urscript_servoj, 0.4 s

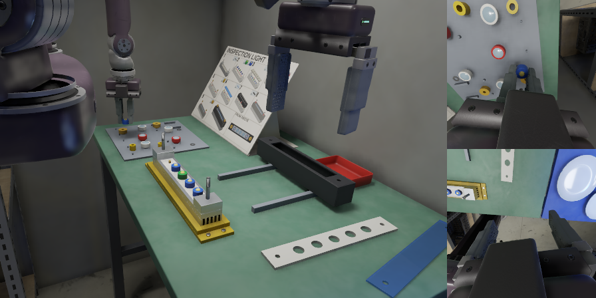R joints 25 6 23 106 0 45 -42, 369 -331 288, 0 0 -100, 28 -96 -1, 94. L joints 40 38 29 112 -37 1 -114, 290 382 65, 0 1 -100, -93 37 0, 20. Torso joints 834. Base. Camera 81 -643 405, 44 81 -39, 89 -46 5
servoj([0.4394, 0.1132, 0.3946, 1.8584, 0.0068, 0.7783, -0.7313]) # right
rq_move(0) # right
servoj([0.6937, 0.6558, 0.5038, 1.9598, -0.6526, 0.0136, -1.9937]) # left
rq_move(200) # left
set_torso([0.834])
set_base([0.000, 0.000, 0.0000])

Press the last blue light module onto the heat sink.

servoj([0.4399, 0.1141, 0.3944, 1.8576, 0.0074, 0.7787, -0.7322]) # right
servoj([0.6152, 0.7760, -0.0294, 2.3764, -0.4884, 0.0182, -2.0146]) # left
rq_move(255) # left
set_base([0.000, 0.000, -0.0001])
